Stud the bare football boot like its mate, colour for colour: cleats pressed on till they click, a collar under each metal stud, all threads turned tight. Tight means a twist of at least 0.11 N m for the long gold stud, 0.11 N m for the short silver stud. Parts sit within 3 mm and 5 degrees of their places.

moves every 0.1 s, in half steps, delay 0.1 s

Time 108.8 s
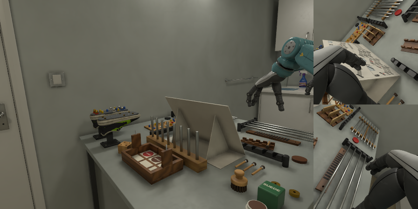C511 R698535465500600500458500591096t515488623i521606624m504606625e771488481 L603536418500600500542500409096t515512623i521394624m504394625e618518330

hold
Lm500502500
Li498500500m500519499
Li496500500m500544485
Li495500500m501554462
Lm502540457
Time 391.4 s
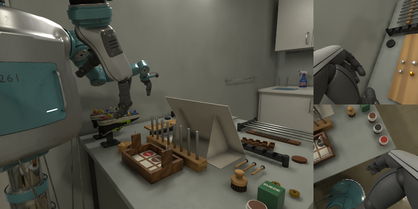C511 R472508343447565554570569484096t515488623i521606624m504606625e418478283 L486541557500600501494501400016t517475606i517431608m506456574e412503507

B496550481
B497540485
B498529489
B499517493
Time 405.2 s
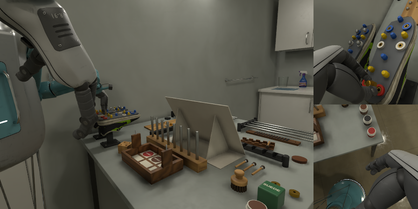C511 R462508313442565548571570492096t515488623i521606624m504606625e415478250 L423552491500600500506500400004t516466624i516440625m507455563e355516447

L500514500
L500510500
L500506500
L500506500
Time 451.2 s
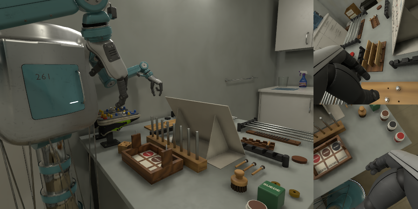C511 R465509371454565560568570477096t515488623i521606624m504606625e405478321 L497540568500600500405500532014t515474625i515433626m506457574e418508540

L514546525500470500500
L512554523500456500500
L510556521500448500500
L510554519502446500500
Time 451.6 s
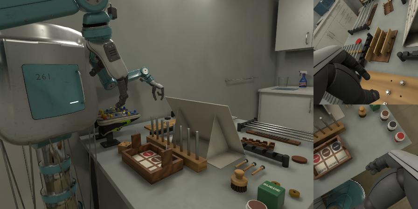C511 R465509371454565560568570477096t515488623i521606624m504606625e405478321 L500550573500600499400500508014t515474625i515433626m506457574e419512538

L510554519502446500500
L512554519500446500500
L512556519500446498500
L510556521502446500500
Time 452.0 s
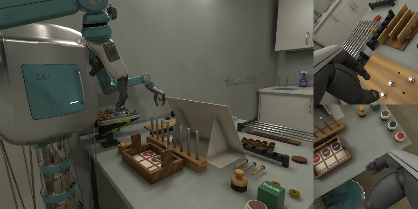C511 R465508371454565560568570477096t515488623i521606624m504606625e405478321 L502562577500600499405499469014t515474625i515433626m506457574e418518534

L510554519502446500500
L510554519500446500500
L510554519500446500500
L510554521502446500500
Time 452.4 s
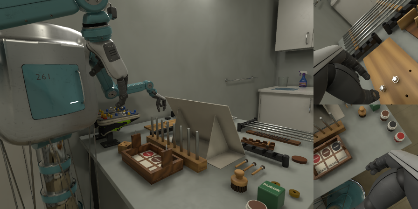C511 R465508371454565560568570477096t515488623i521606624m504606625e405478321 L504573581500600499424499435014t515474625i515433626m506457574e423525528

L512556521502448500500
L512556523502452500500
L512550523502466500500
L510540521500482502500
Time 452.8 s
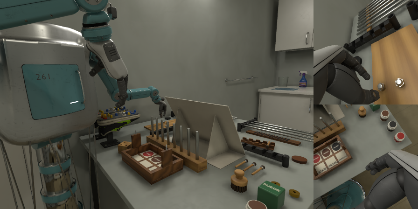C511 R465509371454565560568570477096t515488623i521606624m504606625e405478321 L506585586500600500451500413014t515474625i515433626m506457574e434529522

L505522516
L502508506500498500500
hold
hold
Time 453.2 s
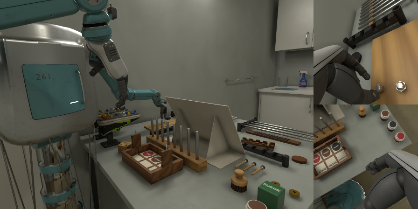C511 R465508371454565560568570477096t515488623i521606624m504606625e405478321 L507589588500600500456500410014t515474625i515433626m506457574e440527522

hold
L500510500
L500522500
L502526500
L502524500
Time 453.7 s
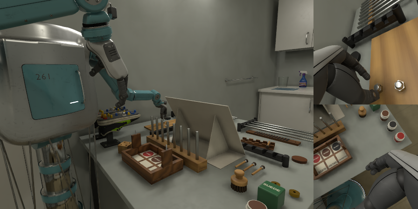C511 R465508371454565560568570477096t515488623i521606624m504606625e405478321 L507591588500600500456500410014t515474625i515433626m506457574e441527522

L500518502
L500514500
L500510500
L500508500
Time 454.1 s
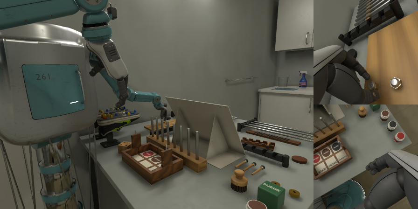C511 R465508371454565560568570477096t515488623i521606624m504606625e405478321 L508595588500600500456500410014t515474625i515433626m506457574e443527521

hold
hold
Lt500495500i500503500
Lt500493500i500505500
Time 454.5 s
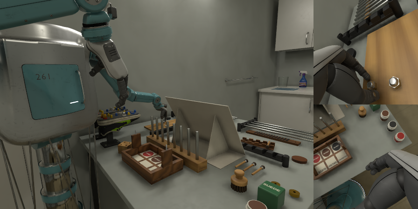C511 R465508371454565560568570477096t515488623i521606624m504606625e405478321 L508596588500600500456500410014t515474625i515433626m506457574e444526521

Lt500493499i500506500
Lt500493499i500506500
Lt500494500i501506500
Lt500498499i500503499
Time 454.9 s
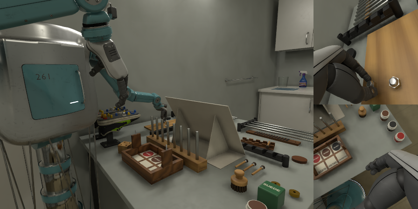C511 R465508371454565560568570477096t515488623i521606624m504606625e405478321 L508596588500600500455500410004t515467625i515438626m506457574e444526521

Lt501493497i501508497m500499498
Lt501488495i502512495m500500497
Lt501487496i502513496m500500497
Lt501487496m500500497
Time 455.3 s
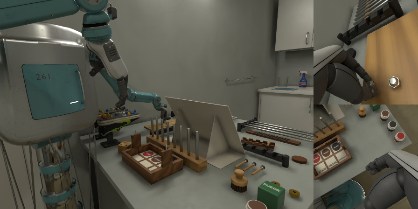C511 R465509371454565560568570477096t515488623i521606624m504606625e405478321 L507596588500600500456500410003t515466624i516440625m506456572e444526521

Lm500500497
Lm500500497
Lm500500497
hold
Lm500500497
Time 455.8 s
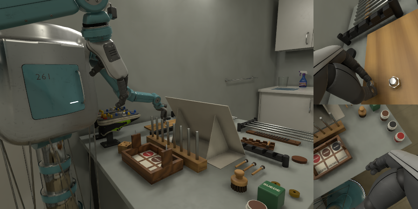C511 R465508371454565560568570477096t515488623i521606624m504606625e405478321 L508596588500600500456500410003t515466624i516440625m506456567e444526521

hold
L500500498m500500497
hold
hold
Lm500499498
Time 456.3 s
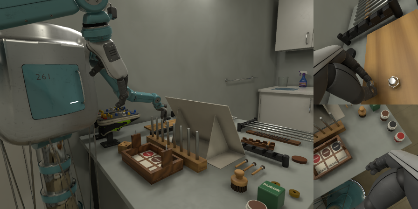C511 R465509371454565560568570477096t515488623i521606624m504606625e405478321 L508596588500600500456500410003t515466624i516440625m507456564e444527521

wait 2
L500496500
L500490500
L500484500
L500478500
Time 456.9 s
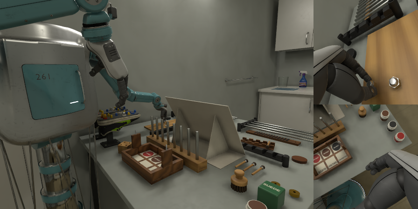C511 R465509371454565560568570477096t515488623i521606624m504606625e405478321 L508595588500600500455500410004t515466624i516440625m507455562e443527521

L498464500
L496450498500498500500
L489428493500490500500
L485410489500482500500
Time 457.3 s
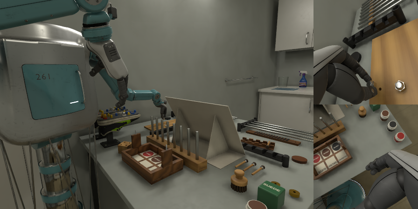C511 R465509371454565560568570477096t515488623i521606624m504606625e405478321 L507588588500600500456500410004t515466624i516440625m507455562e440528522

L481398488500476500500
L479394488500474500500
L479392488500472502500
L479392488498472502500
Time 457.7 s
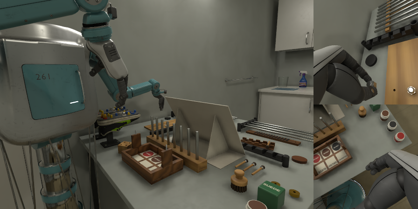C511 R465509371454565560568570477096t515488623i521606624m504606625e405478321 L504568585501600500470500405004t515466624i516440625m507455562e435529521

L481398488498474500500
L483408487500478500500
L483428489500484502500
L485446491
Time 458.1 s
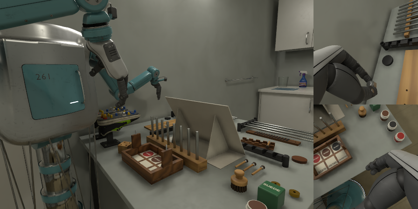C511 R465509371454565560568570477096t515488623i521606624m504606625e405478321 L499547583501600500488500401004t515466624i516440625m507455562e438527523

L492472495
hold
L500500500500498500500
hold
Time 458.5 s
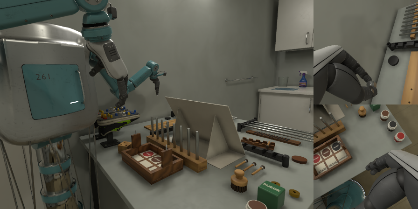C511 R465508371454565560568570477096t515488623i521606624m504606625e405478321 L497540581500600500491500400004t515466624i516440625m507455562e439525524

hold
B501497501
B503490504
B506479509
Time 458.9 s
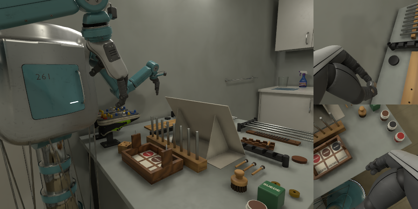C511 R465508371454565560568570477096t515488623i521606624m504606625e405478320 L497540581500600500492500400004t515466624i516440625m507455562e439526524

B510468513
B513459517
B516451520
B518445523
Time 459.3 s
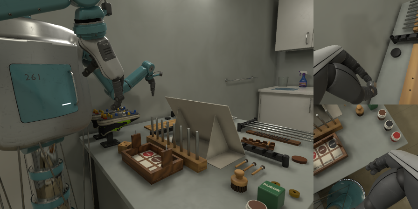C511 R463508362451566558569570479096t515488623i521606624m504606625e406478309 L487540573500600500496500400004t515466624i516440625m507455562e432525513

L500498498 B520441525
B520439526
B520439526
B520440525
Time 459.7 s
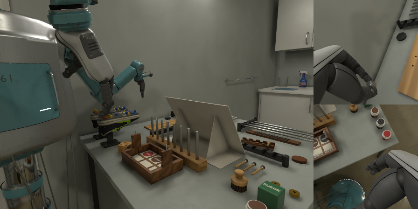C511 R461508342447565554570570484096t515488623i521606624m504606625e407478285 L469540554500600500503500400004t515466624i516440625m507455562e418526491

B519444524
B517449522
B514456519
B511465515
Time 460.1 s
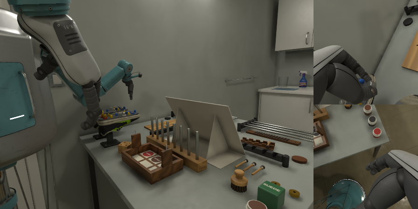C511 R461509322443565550571570490096t515488623i521606624m504606625e411478262 L453539535500600500511500401004t515466624i516440625m507455562e407526468

B508475511
B505485506
hold
hold
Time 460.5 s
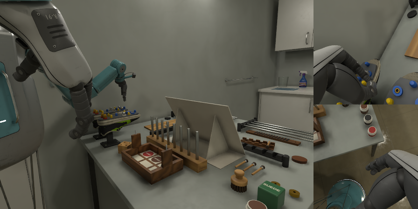C511 R461509313442565548571570492096t515488623i521606624m504606625e413478251 L446539525500600500514500401004t515466624i516440625m507455562e402526457

hold
hold
hold
hold
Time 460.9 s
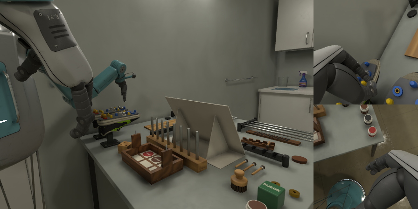C511 R461508314442565548571570492096t515488623i521606624m504606625e413478251 L446540526500600500514500401004t515466624i516440625m507455562e402526457

hold
L491508491500490500500
L482514477500478500500
L478520472500470500500
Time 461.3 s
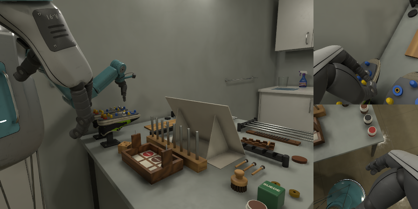C511 R461508314442565548571570492096t515488623i521606624m504606625e413478251 L445540525500600500517500401004t515466624i516440625m507455562e402526456

L478522474500468500500
L478524478500466500500
L480526478498466500500
L487534483498476500500
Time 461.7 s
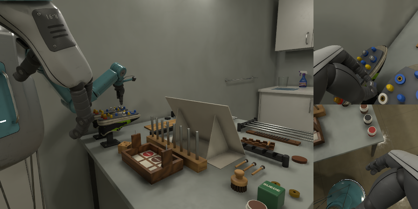C511 R461508314442565548571570492096t515488623i521606624m504606625e413478251 L441545519500600500538500408004t515466624i516440625m507455562e402530452

L493538491500488502500t502487496
L496526498
hold
hold
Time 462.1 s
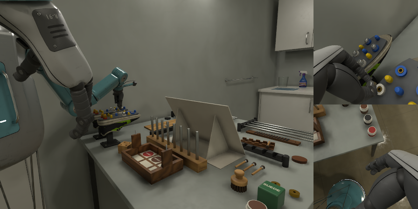C511 R461509314442565548571570492096t515488623i521606624m504606625e413478251 L439551517500600500549500413004t515466624i516440625m507455562e403532448

hold
hold
hold
L502500502
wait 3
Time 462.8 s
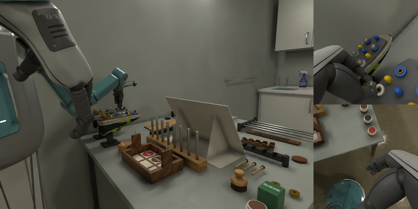C511 R461509314442565548571570492096t515488623i521606624m504606625e413478251 L439551517500600500549500413004t516466624i516440625m507455562e403532448

L500508498
L502516496
L502518498
L500514500
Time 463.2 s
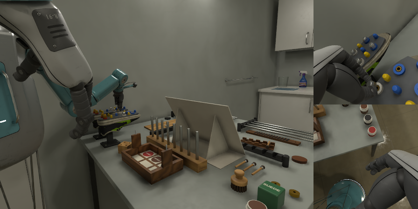C511 R461509314442565548571570492096t515488623i521606624m504606625e413478251 L439553517500600500549500413004t516466624i516440625m507455562e403533448

L500512500
L500510500
L500506500
L500504500
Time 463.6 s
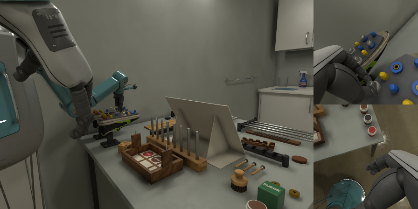C511 R461508314442565548571570492096t515488623i521606624m504606625e413478251 L439556517500600500549500413004t515466624i516440626m507455562e402533447

L500502500500500498500
L500504500500508498500
L502502500500544500500e454502500
L502502500500582500500
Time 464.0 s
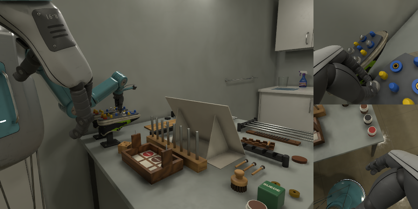C511 R461508314442565548571570492096t515488623i521606624m504606625e413478251 L439556517500600500544500410004t515466624i516440626m507455562e402534446

L500502500500604500500
L500502500500610500500
L502502500498610500500
L502502500498608498500
